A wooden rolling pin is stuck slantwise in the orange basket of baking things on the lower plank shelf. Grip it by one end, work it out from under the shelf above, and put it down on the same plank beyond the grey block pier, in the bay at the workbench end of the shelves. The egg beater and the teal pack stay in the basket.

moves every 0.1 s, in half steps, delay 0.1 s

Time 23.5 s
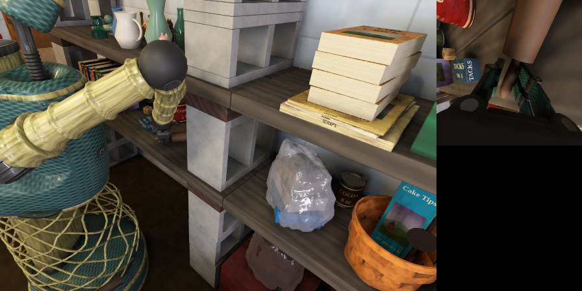C532 R441666529489577563518564425032e470542405

R501496493500500500506
R504484484
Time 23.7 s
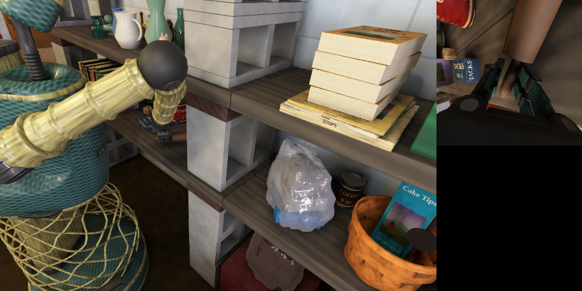C532 R441666529489576563517564426034e470542405

R506464467500500500508
R509444451
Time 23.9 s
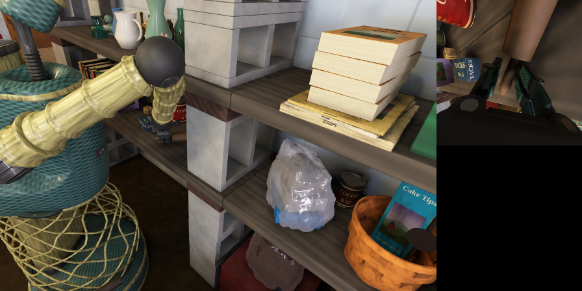C532 R442664526489576563517564426041e469539404

R510434444500500500506
R510432444
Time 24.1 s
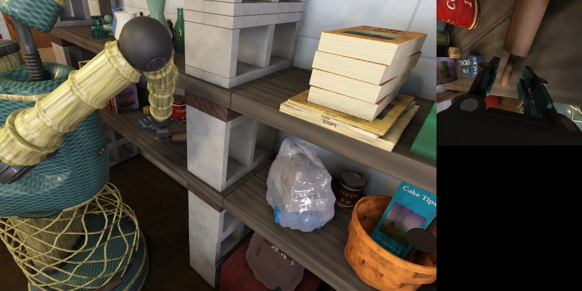C532 R443657521489576564517565426050e462530402

R508440453
R506456467500500500503
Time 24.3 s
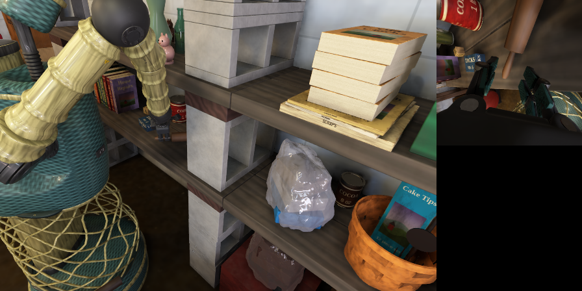C532 R444650515489576564517565426053e451516401

R505474480
hold
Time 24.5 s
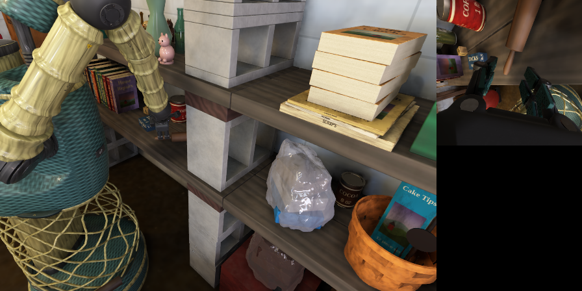C532 R444646512489576564517565426056e442508401

hold
hold
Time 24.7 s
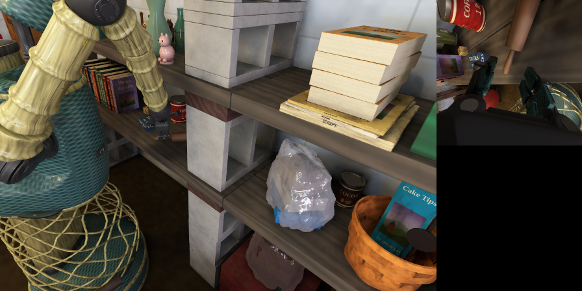C532 R444645511489576564517565426056e439506401

hold
hold
hold
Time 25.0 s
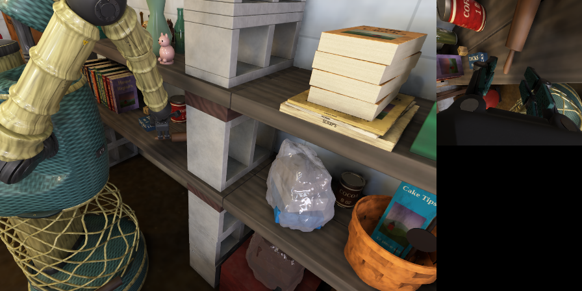C532 R444645511489576564517565426056e439506401

hold
R501502501
hold
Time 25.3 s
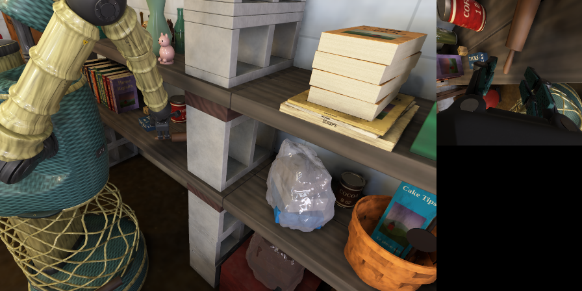C532 R444645511489576564517565426056e439506402

hold
hold
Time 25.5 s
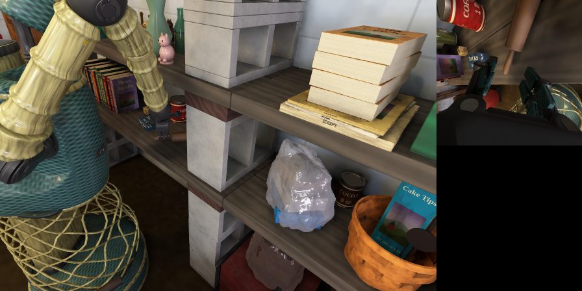C532 R445645511489576564517565426056e440506402

hold
hold
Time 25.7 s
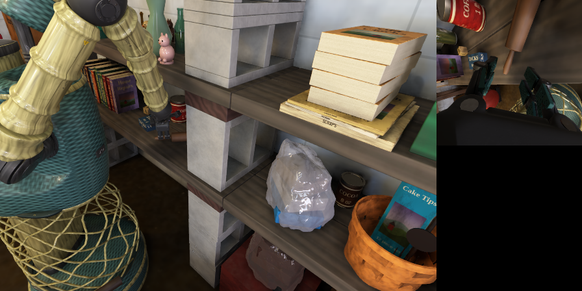C532 R445645511489576564517565426056e440506402

hold
hold
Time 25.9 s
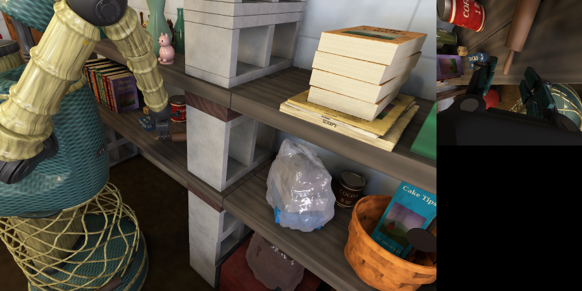C532 R445645511489576564517565426056e440506402

hold
hold
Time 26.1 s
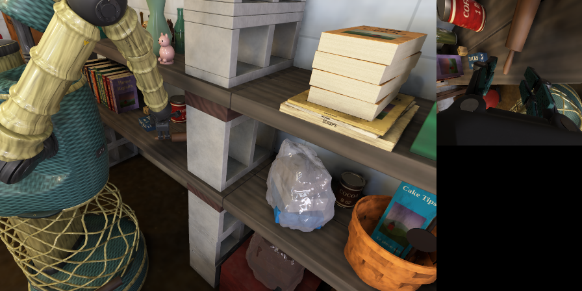C532 R445645511489576564517565426056e440506402

done
